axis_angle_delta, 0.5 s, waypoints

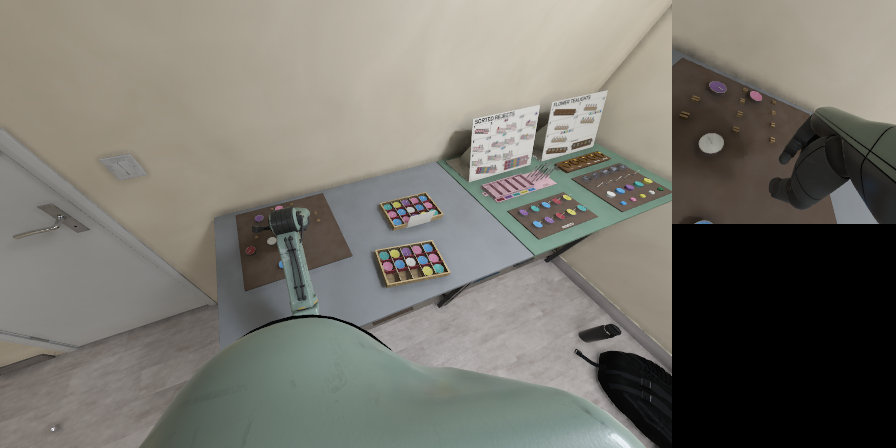R 622 -56 935, 0 0 -100, 92 -39 0, 12, tips 19 35 149, 21 79 150, 8 53 90, -13 48 79. Base. Head -20 52. Camera 101 -26 1635, 58 -21 -79, -34 -94 0

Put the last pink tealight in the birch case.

position: 20.2 3.7 -1.6; rotation: -0.14 -0.72 0.68 1.5; gripper: 1.3; thumb: 0.0 0.0 0.0; index: 0.0 0.0 0.0; middle: 0.0 0.0 0.0; ring: 0.0 0.0 0.0
base: 0.0 0.0 0.0
head: 0.1 0.0
